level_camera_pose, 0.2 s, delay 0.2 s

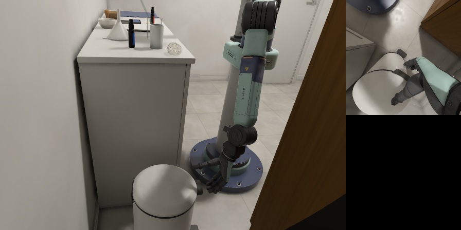R 157 636 633, -83 56 -6, 56 83 4, 96, tips 15 -12 123, 21 106 124, 4 106 125, -13 107 122, -28 104 102. Camera 1034, 3 50 86, 100 -7 0
R539659408417556494556583504096t500500500i500500500m500500500r500500500l500500500

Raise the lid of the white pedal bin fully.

R530662408417556494556583504096
